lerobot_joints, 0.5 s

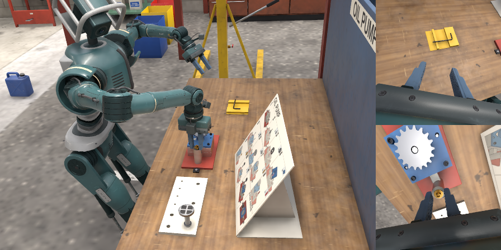R joints 108 46 -116 106 -81 74 -22, 449 -206 947, 0 1 -100, 98 -20 0, 24. L joints 107 99 -105 129 -95 53 6, 413 346 1019, 58 -28 -76, -43 -90 -1, 51. Torso joints 399. Base. Camera 679 -1374 1743, -18 84 -51, 98 17 -8
{"right_j1.pos": 107.6, "right_j2.pos": 45.6, "right_j3.pos": -116.0, "right_j4.pos": 106.0, "right_j5.pos": -81.3, "right_j6.pos": 73.6, "right_j7.pos": -22.2, "right_grip.pos": 22, "left_j1.pos": 107.0, "left_j2.pos": 99.0, "left_j3.pos": -104.5, "left_j4.pos": 129.2, "left_j5.pos": -94.8, "left_j6.pos": 53.3, "left_j7.pos": 5.9, "left_grip.pos": 47, "t1.pos": 398.6, "forward.pos": 0.0, "left.pos": 0.0, "turn_left.pos": 0.0}

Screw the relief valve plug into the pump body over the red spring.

{"right_j1.pos": 105.8, "right_j2.pos": 45.9, "right_j3.pos": -113.4, "right_j4.pos": 105.9, "right_j5.pos": -82.5, "right_j6.pos": 75.4, "right_j7.pos": -88.8, "right_grip.pos": 22, "left_j1.pos": 107.1, "left_j2.pos": 99.0, "left_j3.pos": -104.4, "left_j4.pos": 129.2, "left_j5.pos": -94.6, "left_j6.pos": 53.5, "left_j7.pos": 5.9, "left_grip.pos": 47, "t1.pos": 397.7, "forward.pos": 0.2, "left.pos": 0.1, "turn_left.pos": 0.0}
